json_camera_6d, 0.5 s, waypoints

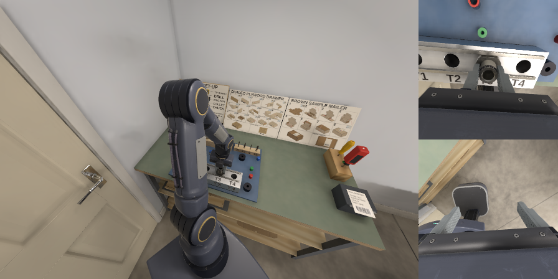R 503 323 243, 0 71 71, 59 57 -57, 110. L 61 160 754, 0 71 70, 95 22 -22, 32. Base. Head 54 45. Camera 1597, 0 -71 -71
{"right": {"position": [0.503, 0.323, 0.243], "rotation": [0.804, -0.419, 0.421, 0.594, 0.569, -0.569], "gripper": 0.110}, "left": {"position": [0.061, 0.160, 0.754], "rotation": [0.318, -0.666, 0.675, 0.948, 0.224, -0.225], "gripper": 0.032}, "base": [0.000, 0.000, 0.000], "head": [0.934, 0.784]}

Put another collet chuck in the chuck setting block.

{"right": {"position": [0.503, 0.323, 0.243], "rotation": [0.804, -0.420, 0.421, 0.594, 0.569, -0.569], "gripper": 0.110}, "left": {"position": [0.061, 0.160, 0.755], "rotation": [0.321, -0.666, 0.673, 0.947, 0.228, -0.226], "gripper": 0.046}, "base": [0.000, 0.000, 0.000], "head": [0.932, 0.783]}
